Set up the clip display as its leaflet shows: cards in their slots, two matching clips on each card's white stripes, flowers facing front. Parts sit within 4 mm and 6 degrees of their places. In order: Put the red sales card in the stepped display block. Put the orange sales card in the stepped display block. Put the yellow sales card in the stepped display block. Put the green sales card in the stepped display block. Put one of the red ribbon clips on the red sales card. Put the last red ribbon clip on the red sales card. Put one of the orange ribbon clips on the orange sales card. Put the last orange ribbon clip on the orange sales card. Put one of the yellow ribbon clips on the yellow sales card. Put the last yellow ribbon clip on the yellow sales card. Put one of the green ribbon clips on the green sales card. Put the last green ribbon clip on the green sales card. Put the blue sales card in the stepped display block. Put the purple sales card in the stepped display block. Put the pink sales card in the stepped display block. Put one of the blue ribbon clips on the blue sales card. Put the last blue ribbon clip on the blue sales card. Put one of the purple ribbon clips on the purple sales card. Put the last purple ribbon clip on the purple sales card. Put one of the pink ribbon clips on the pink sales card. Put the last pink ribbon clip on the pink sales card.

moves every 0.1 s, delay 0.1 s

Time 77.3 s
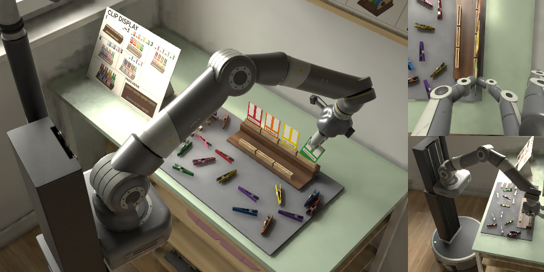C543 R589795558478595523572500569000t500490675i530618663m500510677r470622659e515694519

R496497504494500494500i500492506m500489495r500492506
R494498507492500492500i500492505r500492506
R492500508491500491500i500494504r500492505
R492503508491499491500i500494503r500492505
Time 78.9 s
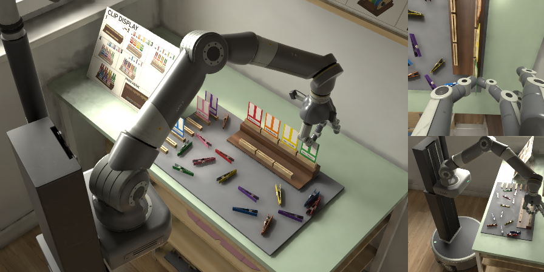C543 R585796563500600500572500569000t500490675i530596676m500510677r470599675e498690534

R500500500t500497500m500503500
R500497500t500496500m500504500
R499492499t500491500i500508496m500508500r500507496
R495484498500499499500t500489500i500517489m500509500r500514491
R489477496500496500500i500518488r500514491
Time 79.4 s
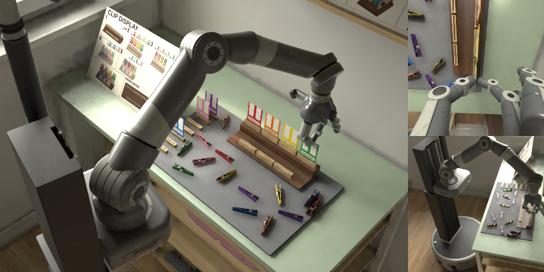C543 R584795563499600500572500569007t500485675i530599675m500515678r470601674e498689534

R476475492500493500500t500494500i500517488m500504500r500514490
R464478488500489500500i500512491r500513490
R454482486499486500500i500508494e460470493
R450486484499485500500i500503497m500501500r500506495e458471491
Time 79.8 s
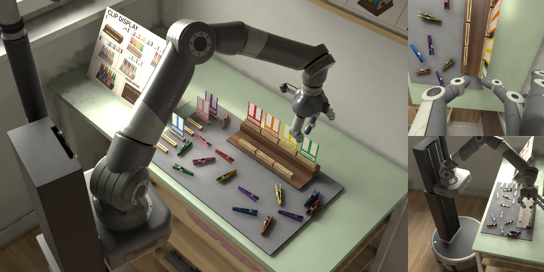C543 R575785560500600501564499577022t500476676i530621660m500522678r470619662e488678530

R448488484499485501500i500503497
R449487483499485501500
R452488484499485501500
R456490486499487501500e469479476
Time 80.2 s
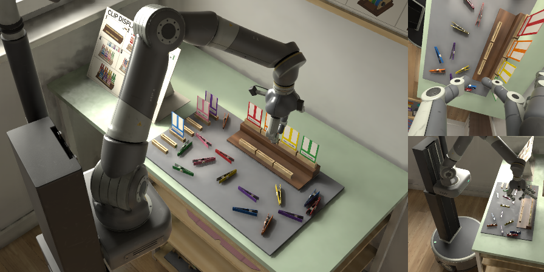C543 R552779553501600501545499589024t500476676i530624657m500522678r470624657e470664522

R467493490499490501500e477486482
R479495494499494501500e487491487
R491498497499497501500
hold
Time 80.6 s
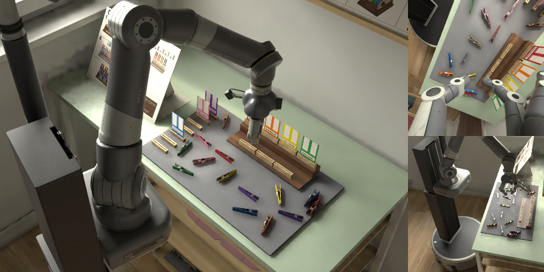C543 R537775549500600501531499595024t500475676i530625657m500522678r470625657e459657513

hold
hold
hold
hold
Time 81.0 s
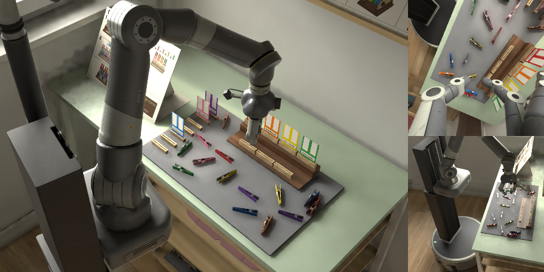C543 R537775548500600500530500595024t500475676i530625657m500522678r470625657e459657513

R499501502501501500500
R498502504502502500500
R498504506503502500500
R498505509504502499500
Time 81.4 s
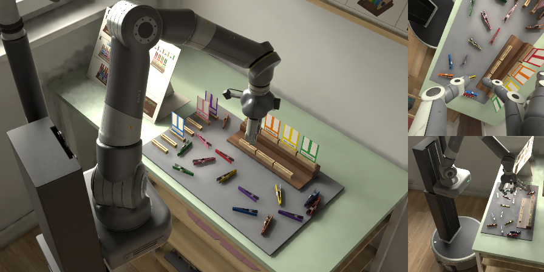C543 R536776550500600502532498595024t500475676i530625657m500522678r470625657e459657513

R497507510505503499500
R495507512507504499500e502498494
R495507513508505499500e503497492
R496508513508506499500e503498493
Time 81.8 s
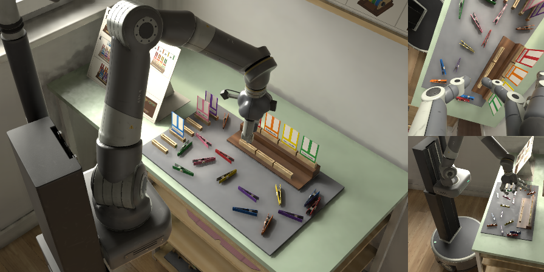C543 R535779555501599511536490593024t500475676i530625657m500522678r470625657e459656512

R496508515508507499500e502498494
R495508516509508499500e502498494
R495508515509509498500e501497493
R495507514509510498500e501497492
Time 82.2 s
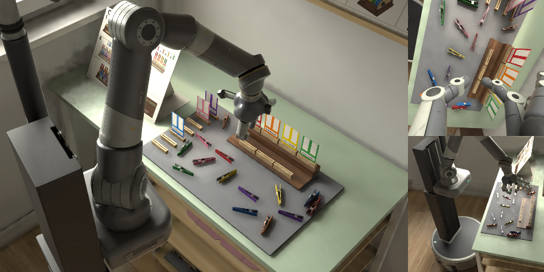C543 R533783562505597522546478586024t500475676i530625657m500522678r470625657e460655509

R496506513509511498500e501497491
R497507511509512498500e501497491
R497506508509513497500e501497491
R498505506508514497500e500496490
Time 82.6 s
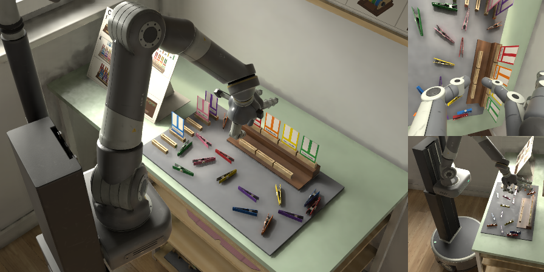C543 R532786568513593533560466573024t500475676i530625657m500522678r470625657e461654506

R499504503508515497500e500497490
R501504502508517497500e500497492
R503502502508521497500e500498494
R508499503509526498500
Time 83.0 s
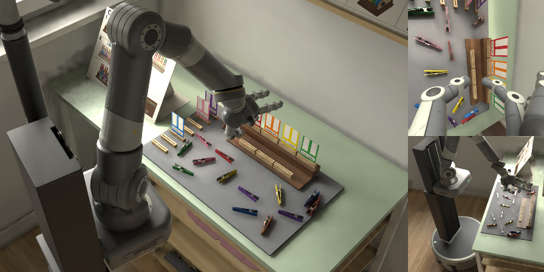C543 R532788569526588539574455551024t500475676i530625657m500522678r470625657e461653503

R512496505511530499500
R515494508512532501500
R515493507512533502500
R513493506512533503500
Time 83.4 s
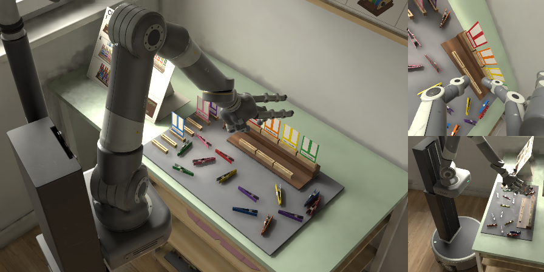C543 R538786571544582536587451504024t500475676i530625657m500523678r470625657e462653502

R511495503512533504500
R510497499511533504500
R509497495510533505500
R508498490510533505500
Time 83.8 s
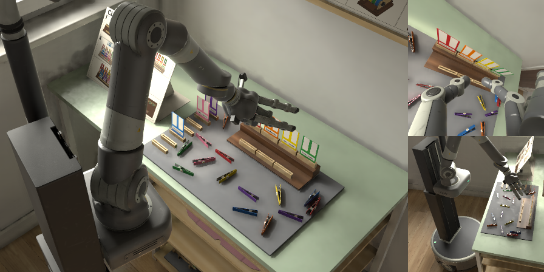C543 R543784572555580525578461452024t500475676i530625657m500522678r470625657e462654506

R509498487509532506500
R508499486508531507500
R506500486508530507500
R502501487508529508500
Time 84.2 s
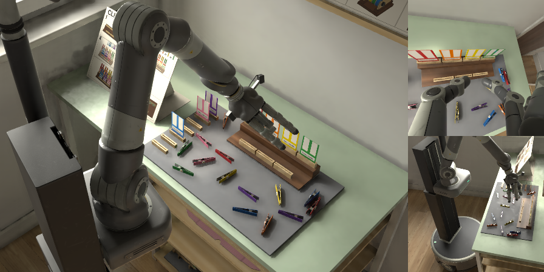C543 R547784565555583508548477415024t500475676i530625657m500522678r470625657e463655507

R498501488507529509500
R495502490507528510500
R491502493507526511500
R489502495507524511500
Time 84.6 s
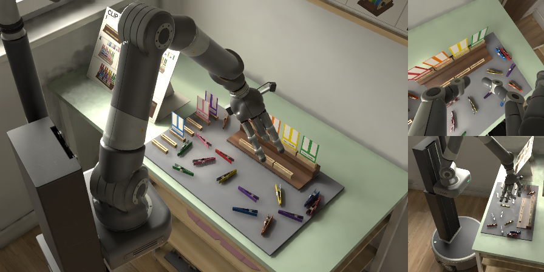C543 R545785560544590496508492401024t500475676i530625657m500523678r470625657e466656507

R486502499506523512500
R484501502506521512500e510502497
R484500505506519512500
R484498506506518512500
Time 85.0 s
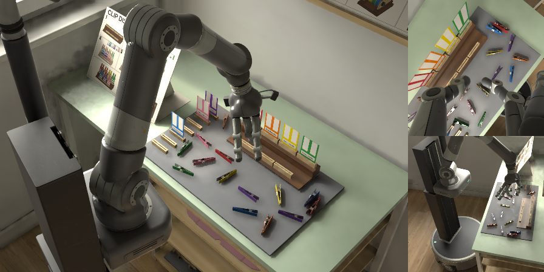C543 R538785560526596494475500403024t500475676i530625657m500522678r470625657e469656507

R483498508506517512500
R484497510506515511500
R486496510505513511500
R487495510505511510500
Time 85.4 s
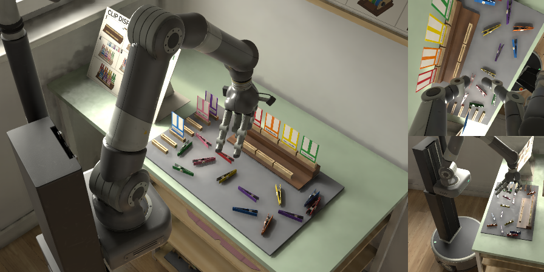C543 R530784564508600498451502413024t500475676i530625657m500522678r470625657e471657506

R488495511504510509500
R489494510504509508500
R491494509504507507500
R493495507503506506500
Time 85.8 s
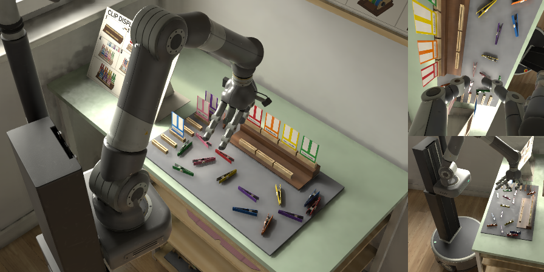C543 R524782569495600504438500422024t500475676i530625657m500522678r470625657e473657505

R494496506502505505500
R496498505502503504500
R498499502
R499499501501501501500
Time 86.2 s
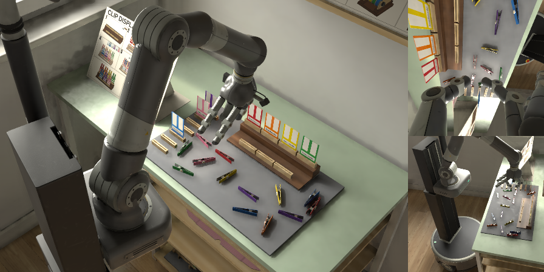C543 R522780572489599508433498426024t500475676i530625657m500522678r470625657e474657505

hold
hold
hold
R500512499
R500526499
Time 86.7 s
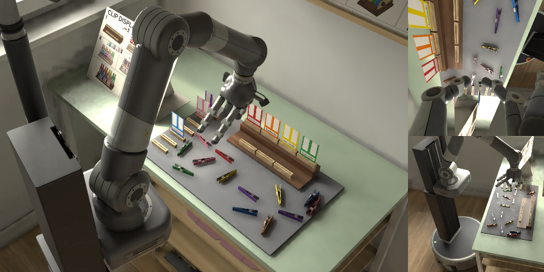C543 R521780572489599508432499426024t500475676i530625657m500522678r470625657e474657505

R501541500e518512514
R501550500500499500500e522516518
R500555499e523520521
R499553500e519521523
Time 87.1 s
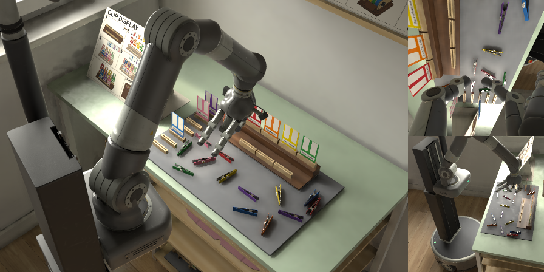C543 R522797572488599508433498426024t500475676i530625657m500523678r470625657e481662511

R500542500e512518522
R500529500
R500515499
R500506499
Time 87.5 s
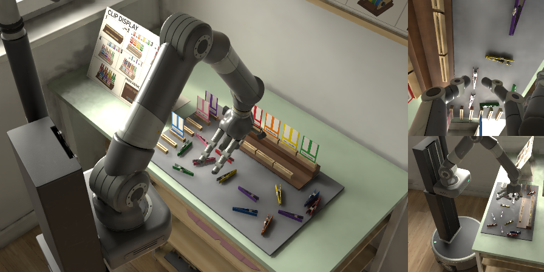C543 R522816572488599508433498426024t500475676i530625657m500523678r470625657e488671520

R500502500
hold
R500500500
hold
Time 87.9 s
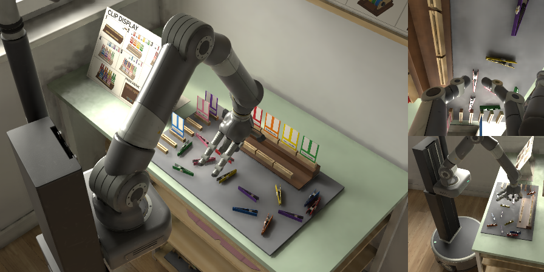C543 R522817572488599508433498426024t500475676i530625657m500523678r470625657e489671521

hold
R500503500
R500507500
R500512499e501506508
R500515499e500508511
